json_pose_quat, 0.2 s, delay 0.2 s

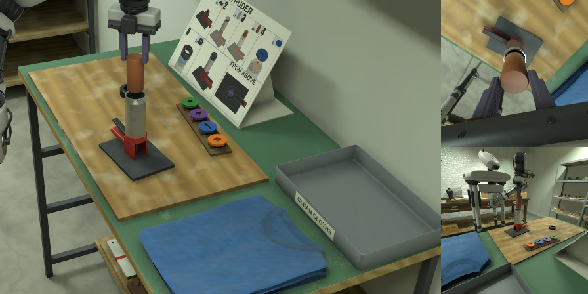R 624 41 299, 0 0 -100, 74 -68 0, 40. Base. Camera 16 -1395 1087, 43 72 -55, 88 -48 5
{"arm": {"position": [0.624, 0.041, 0.299], "rotation": [0.000, -0.915, -0.403, 0.000], "gripper": 0.040}, "base": [0.000, 0.000, 0.000]}

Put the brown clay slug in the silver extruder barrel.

{"arm": {"position": [0.624, 0.040, 0.283], "gripper": 0.030}}
